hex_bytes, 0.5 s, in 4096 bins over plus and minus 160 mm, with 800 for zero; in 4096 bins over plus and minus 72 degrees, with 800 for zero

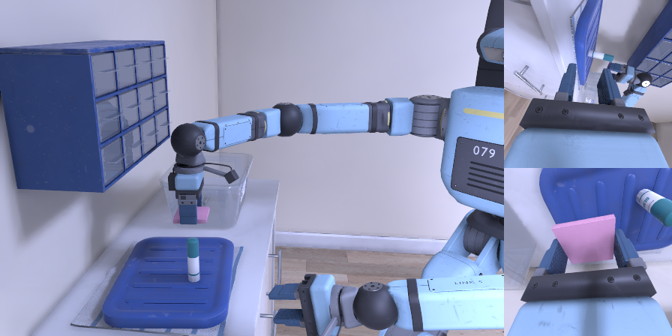R -142 420 964, 0 100 0, -1 0 -100, 75. L 54 491 700, -90 24 36, -20 -97 14, 37. Camera 557, 0 31 95, 100 0 0

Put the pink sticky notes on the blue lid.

7E0852C3A8048067F23E08028007FF8008008009A9
